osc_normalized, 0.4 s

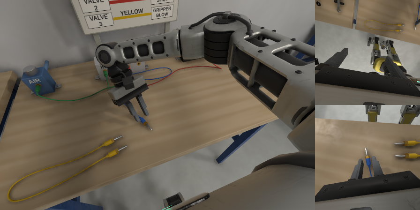R 385 -68 40, -51 -20 -84, -37 93 0, 26. L 199 277 351, 0 0 -100, 0 -100 0, 110. Base. Head -20 52. Camera 111 -26 437, 58 -21 -78, -34 -94 0

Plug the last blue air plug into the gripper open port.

[0.000, 0.000, -0.125, 0.000, 0.000, 0.000, 0.53, 0.000, 0.000, 0.000, 0.000, 0.000, 0.000, -1.00, 0.000, 0.000, 0.000, 0.000, 0.000]
